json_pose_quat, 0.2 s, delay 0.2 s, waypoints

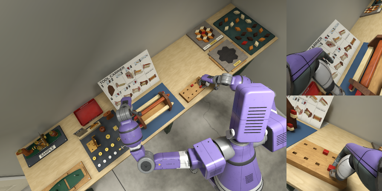R 522 -96 49, -7 21 -97, 95 31 0, 0, tips 15 36 124, 16 59 125, 7 43 70, -10 40 61. L 514 464 243, 0 0 -100, -97 26 0, 60, tips 15 4 124, 15 -98 125, 6 -43 74, -10 -40 66. Base. Camera 119 443 1349, 36 -7 -93, -37 -92 -8
{"right": {"position": [0.522, -0.096, 0.049], "rotation": [0.092, -0.583, -0.805, -0.066], "gripper": 0.000, "thumb": [0.015, 0.036, 0.124], "index": [0.016, 0.059, 0.125], "middle": [0.007, 0.043, 0.070], "ring": [-0.010, 0.040, 0.061]}, "left": {"position": [0.514, 0.464, 0.243], "rotation": [0.001, 0.609, -0.793, 0.000], "gripper": 0.060, "thumb": [0.015, 0.004, 0.124], "index": [0.015, -0.098, 0.125], "middle": [0.006, -0.043, 0.074], "ring": [-0.010, -0.040, 0.066]}, "base": [0.000, 0.000, 0.000]}

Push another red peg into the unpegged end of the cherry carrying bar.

{"right": {"position": [0.522, -0.096, 0.064], "rotation": [0.091, -0.586, -0.802, -0.069], "thumb": [0.019, 0.067, 0.108], "index": [0.022, 0.029, 0.109], "middle": [0.007, 0.044, 0.065], "ring": [-0.010, 0.041, 0.057]}, "left": {"rotation": [0.000, 0.608, -0.794, 0.003], "thumb": [0.016, 0.004, 0.124]}}
